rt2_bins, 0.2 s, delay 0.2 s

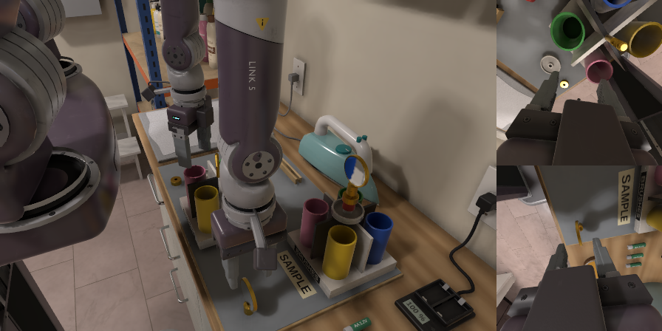R 288 -239 1004, -1 0 -100, 100 -3 -1, 46. L 304 78 1032, -1 0 -100, -77 -63 1, 68. Base. Camera 152 -543 1439, 34 74 -58, 91 -42 -1

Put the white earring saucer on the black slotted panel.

0 128 128 128 128 128 128 130 137 149 108 128 128 114 44 128 128 128
